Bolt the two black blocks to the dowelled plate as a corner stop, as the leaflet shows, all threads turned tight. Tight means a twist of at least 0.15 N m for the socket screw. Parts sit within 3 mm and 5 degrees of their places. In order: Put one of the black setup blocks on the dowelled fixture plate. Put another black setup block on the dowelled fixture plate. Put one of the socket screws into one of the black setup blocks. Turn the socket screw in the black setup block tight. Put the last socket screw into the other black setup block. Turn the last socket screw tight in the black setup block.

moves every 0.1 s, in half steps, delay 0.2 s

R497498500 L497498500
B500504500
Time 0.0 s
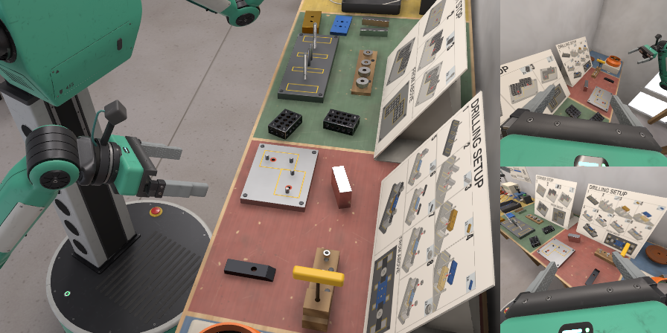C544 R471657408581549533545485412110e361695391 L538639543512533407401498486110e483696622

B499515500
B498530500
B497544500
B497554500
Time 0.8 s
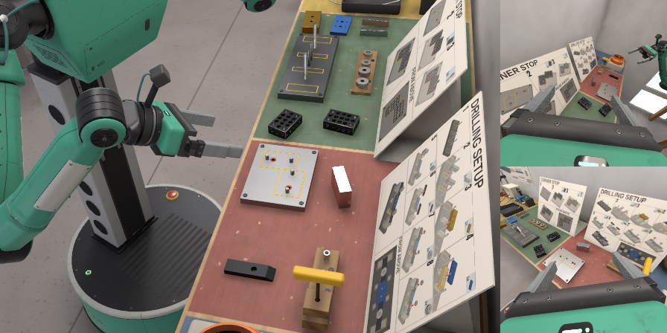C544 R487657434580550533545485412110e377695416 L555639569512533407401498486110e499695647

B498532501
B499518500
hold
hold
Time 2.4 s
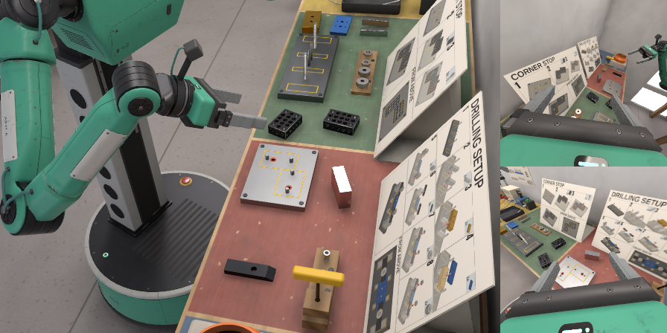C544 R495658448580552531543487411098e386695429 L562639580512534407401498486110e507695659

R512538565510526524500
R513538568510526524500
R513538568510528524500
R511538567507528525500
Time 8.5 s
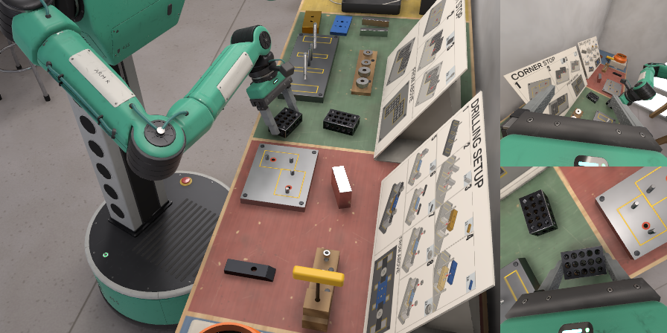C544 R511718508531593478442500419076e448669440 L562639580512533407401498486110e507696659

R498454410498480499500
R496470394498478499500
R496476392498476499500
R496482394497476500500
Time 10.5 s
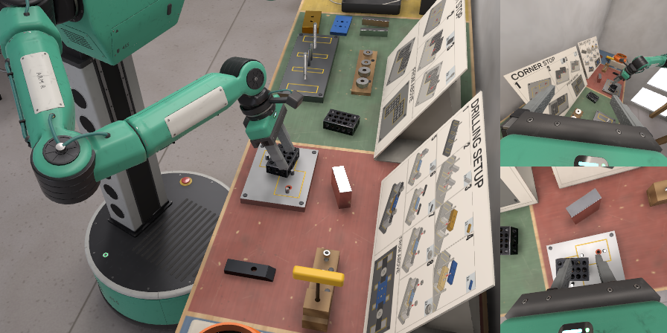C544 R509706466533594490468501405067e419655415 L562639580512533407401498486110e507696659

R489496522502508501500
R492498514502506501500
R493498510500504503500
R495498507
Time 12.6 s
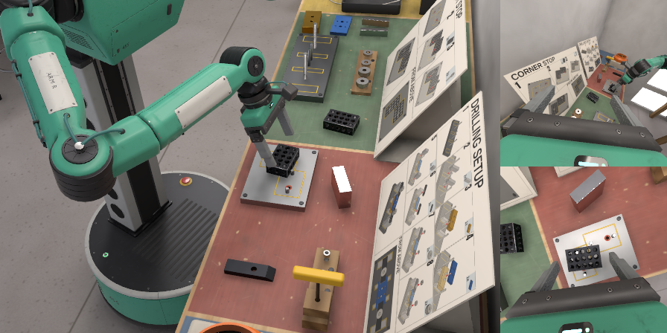C544 R507709472531594486460500408098e423658418 L562639580512533407401498486110e507695659

R501530498
R501524498
R501518498
R500510500
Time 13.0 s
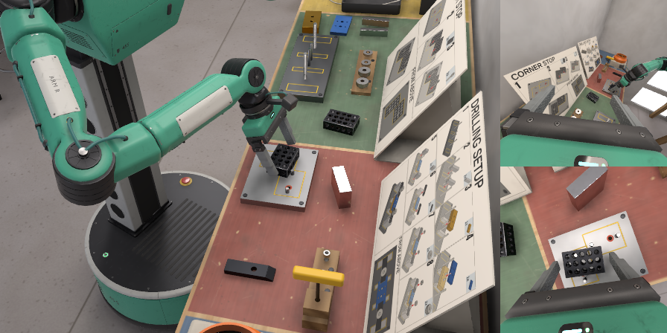C544 R508716472532594485459500409098e422662419 L562639580512533407401498486110e507695659

hold
hold
R497498500500500500460
R497498500500500500460
R498498499500500500460
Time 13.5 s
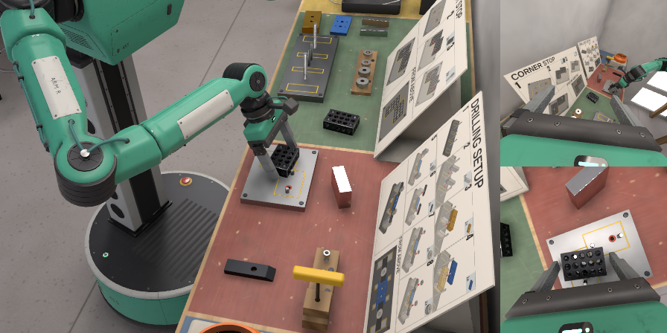C544 R508717472532594485459500409098e422663419 L562639580512533407401498486110e507695659

R497498498501500498460
R498498499501500498490
R498498499500500500490
R497498500500500500490
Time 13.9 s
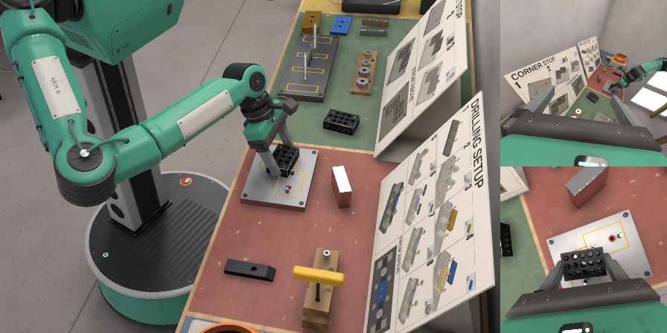C544 R508717472532594485459500409076e422663419 L562639580512533407401498486110e507695659

hold
hold
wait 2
R498488499e502488497
R498476499
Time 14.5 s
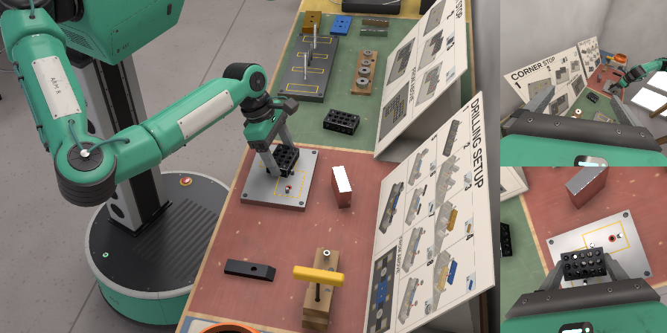C544 R508717472532594485459500409076e422663419 L562639580512533407401498486110e507695659

R499464492500498500500
R501462481500494500500
R505476462500488500500
R507490446500482500500
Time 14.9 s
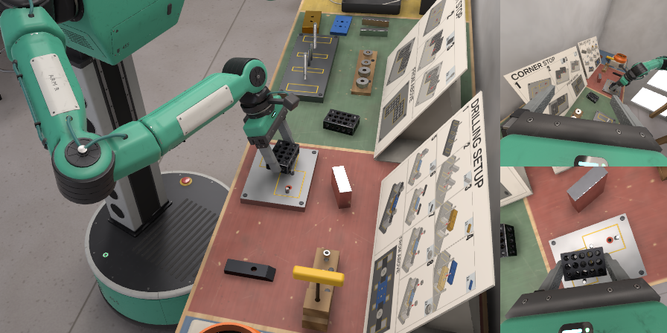C544 R509712470532594486461500408076e422659417 L562639580512533407401498486110e507695659

R505498447498482499500
R503498461498486499500
R501498474500490500500
R502496484500494500500
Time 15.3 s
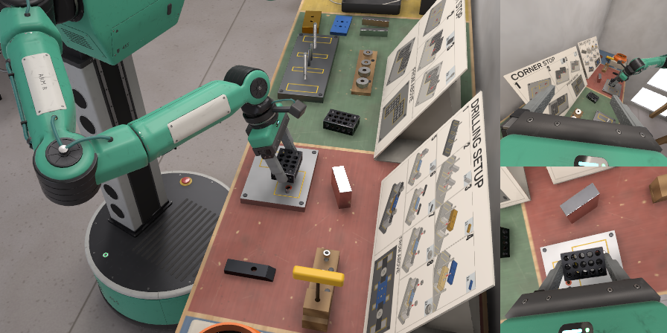C544 R511711460533594490472500404076e416656414 L562639580512534407401498486110e507695659

R501498488
hold
R497500498501498498500
hold
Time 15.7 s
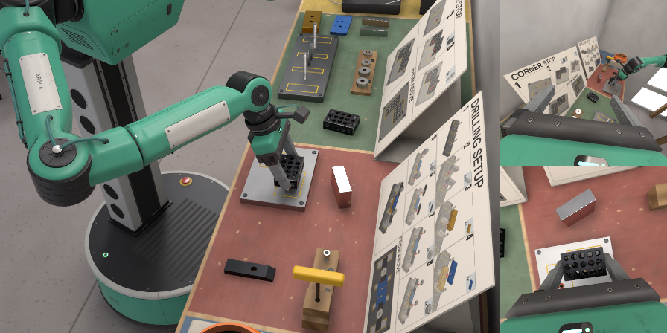C544 R511712457533594491475500403076e415656414 L562639580512533407401498486110e507695659

hold
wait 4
R497500500498500499500
R498504499
R496506499498502499500
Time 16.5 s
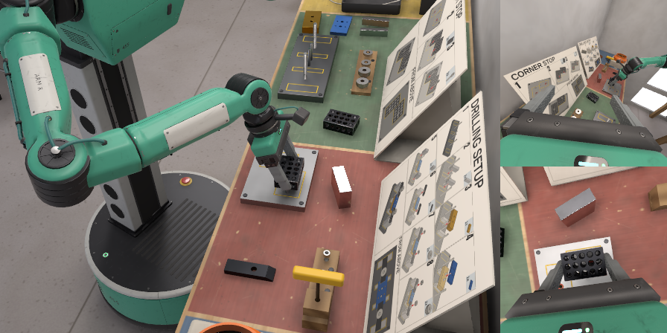C544 R511712457534594492475500403076e415656413 L562639580512534407401498486110e507695659

R496506499
R497508500
R497510500
R497512500
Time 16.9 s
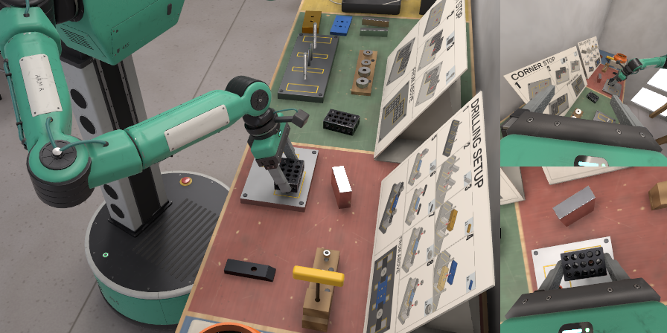C544 R511714457534593490475499403076e415657414 L562639580512534407401498486110e507695659

R497510500
R497504500
hold
hold
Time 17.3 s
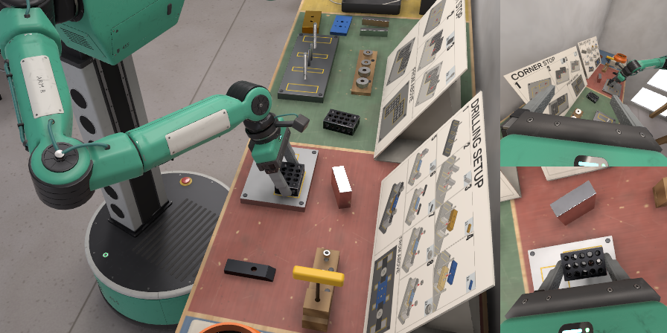C544 R511717457534593491475500403076e415658414 L562639580512534407401498486110e507695659

R497500500497500500514
hold
R498498499
R497494498
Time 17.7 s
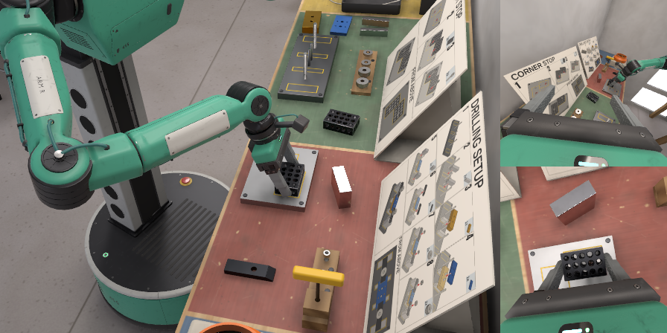C544 R511717457534593490475499403090e415658414 L562639580512533407401498486110e507696659

R496484499
R493470503
R496448512
R501434526501502498500e526468501
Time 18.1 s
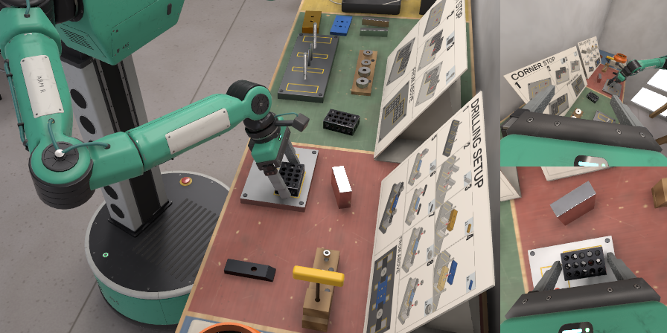C544 R511715457534593490475499403090e415657414 L562639580512533407401498486110e507695659

R522446555500506497500
R539470584500510497500
R548484598500512497500
R551486598500512497500
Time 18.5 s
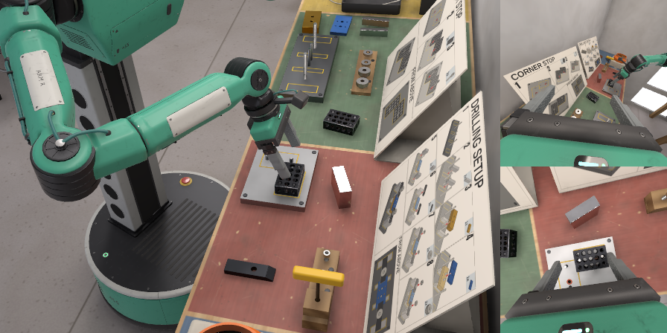C544 R514704466535593489472499404090e425653417 L562639580512534407401498486110e507696659

R549486596498512496500
R547486597499510494483
R548486598499510494500
R549488596501510496500e582496578
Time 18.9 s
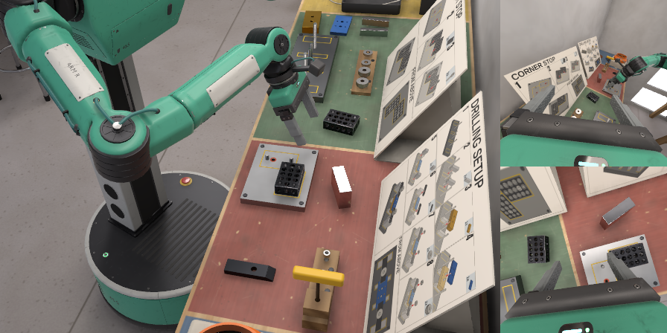C544 R526702486536592485463499407087e445655431 L562639580512534407401498486110e507695659

R548496591501510496500
R544508580501510496500
R533524553500506497500
R520532524500504497500
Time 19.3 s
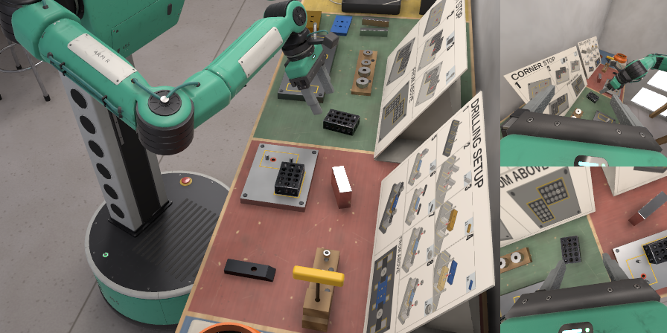C544 R537701506537591482456499410073e460656447 L562639580512534407401498486110e507695659

R509530504
R503522500
R501514498
R500508500
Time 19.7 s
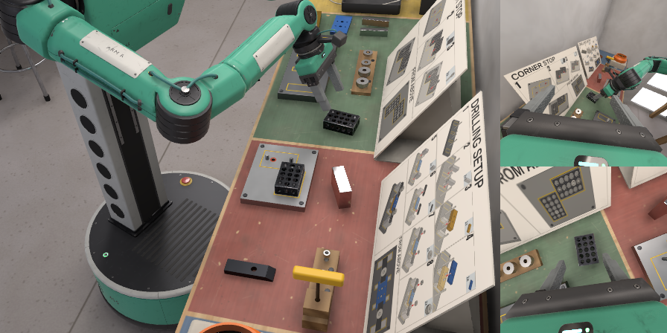C544 R541707511537591480454499411073e462659452 L562639580512534407401498486110e507695659

R498504499
hold
R497500498
hold
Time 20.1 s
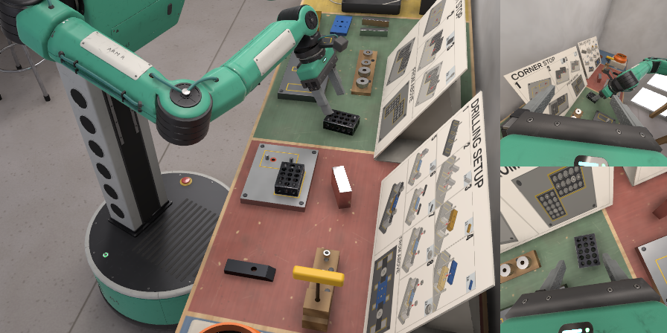C544 R542709511537591480454500411073e462659452 L562639580512533407401498486110e507695659

hold
hold
R499506494500498500497
R503514490
R506524485
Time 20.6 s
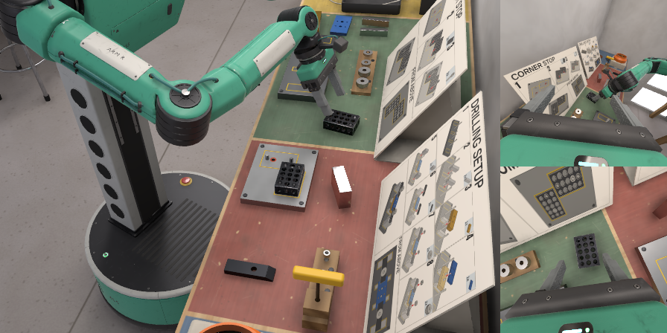C544 R542710511537591480454500411070e461660452 L562639580512533407401498486110e507695659

R506530485
R506534487
R505532493501498498500
R502526497
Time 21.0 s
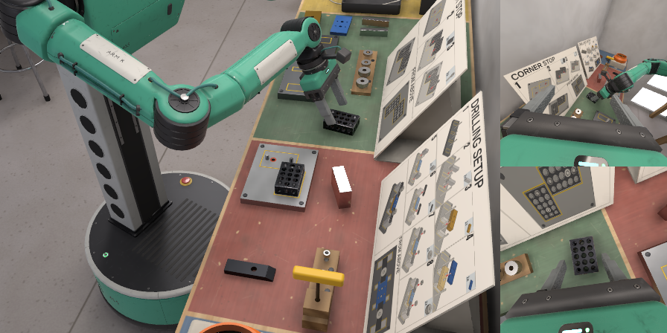C544 R543717508537591481455500411070e460662452 L562639580512534407401498486110e507695659

R501520498500500500500
R501510498
hold
hold
